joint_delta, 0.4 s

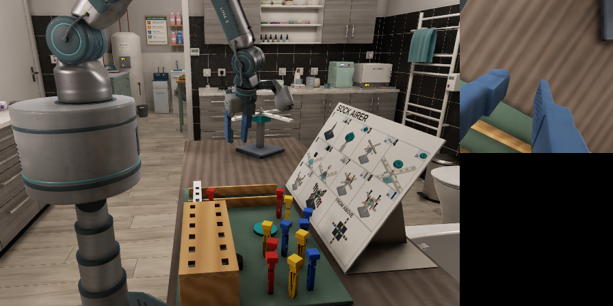R joints 31 43 114 29 31 39, 469 -192 143, 6 25 -97, 99 -11 4, 34. Torso joints 337. Base. Camera -20 -1060 413, 43 85 -31, 89 -46 -1

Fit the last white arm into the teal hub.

R639522562566463361500 B500500500
